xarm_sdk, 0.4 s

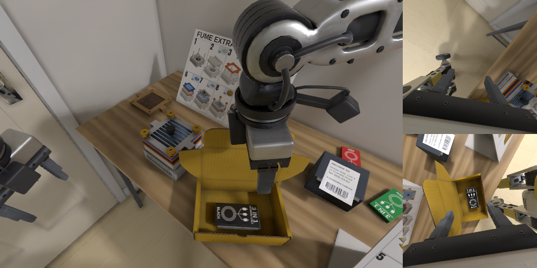R 303 -110 253, -1 -17 -98, -100 7 0, 76. L 288 276 203, 11 0 -99, 93 -34 10, 69. Base. Head -2 47. Camera 120 -3 532, 68 -3 -73, -4 -100 0
right.set_servo_cartesian([303.0, -110.5, 253.1, -179.9, -10.0, -93.9])
right.set_gripper_position(589)
left.set_servo_cartesian([287.6, 276.3, 202.9, 174.2, -2.1, 70.1])
left.set_gripper_position(533)
base.move(0.0, 0.0, 0.0)
head.move(-2.3, 47.0)

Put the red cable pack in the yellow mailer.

right.set_servo_cartesian([354.8, -165.1, 305.3, -180.0, -9.8, -77.9])
left.set_servo_cartesian([287.6, 276.0, 203.2, 174.2, -2.1, 70.1])
base.move(0.0, 0.1, 0.0)
